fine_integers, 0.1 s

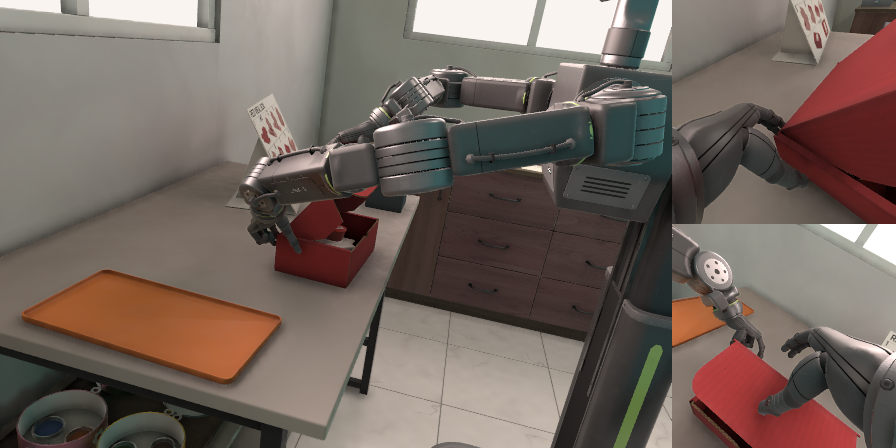R 504 15 1007, 5 30 -95, 99 13 9, 71, tips 13 -3 104, 20 82 105, 5 81 105, -8 33 55, -18 33 49. L 583 105 865, -42 -36 -83, -80 59 15, 65, tips 12 -1 105, 20 -78 105, 5 -78 105, -8 -34 55, -18 -33 50. Base. Camera 281 1012 1261, 21 -92 -34, -96 -26 12
50427,1544,100701,-19377,-22314,-3953,7138,1265,-262,10438,2029,8155,10489,516,8116,10509,-839,3339,5514,-1828,3268,4950,58292,10491,86537,12062,-22641,1717,6490,1207,-74,10480,1982,-7850,10546,526,-7799,10526,-817,-3421,5502,-1809,-3292,4997,0,0,0

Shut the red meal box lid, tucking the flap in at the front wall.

49073,1601,96960,-19638,-23046,-5237,7115,1306,-284,10409,2019,8075,10532,512,8133,10509,-798,3350,5481,-1812,3268,4954,58284,10494,86539,12061,-22642,1720,6492,1212,-75,10481,1978,-7847,10548,550,-7734,10527,-816,-3421,5507,-1794,-3294,5007,0,-7,-3
